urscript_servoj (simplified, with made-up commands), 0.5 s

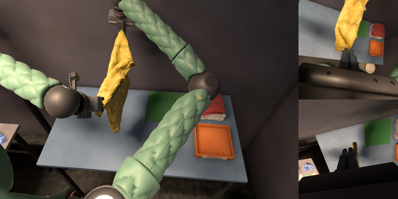R joints 96 46 -69 90 90 -106 54, 855 -307 502, 16 6 -99, -17 -98 -9, 4. L joints 112 7 -74 130 82 -95 -66, 425 -214 499, 53 -27 -80, -23 -96 17, 3. Torso joints 679. Base. Camera -53 -358 1097, 63 -5 -77, -9 -100 -1
right: servoj([1.6726, 0.8095, -1.2064, 1.5736, 1.5644, -1.8476, 0.9462])
right: rq_move(246)
left: servoj([1.9553, 0.1152, -1.2988, 2.2669, 1.4240, -1.6572, -1.1485])
left: rq_move(248)
set_torso([0.679])
set_base([0.000, 0.000, 0.0000])

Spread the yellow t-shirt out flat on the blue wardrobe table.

right: servoj([1.6695, 0.9054, -1.1929, 1.6242, 1.5846, -1.8657, 0.9533])
right: rq_move(241)
left: servoj([1.9657, 0.0463, -1.2901, 2.2362, 1.4250, -1.6442, -1.1597])
left: rq_move(241)
set_torso([0.677])
set_base([0.011, 0.011, 0.0544])
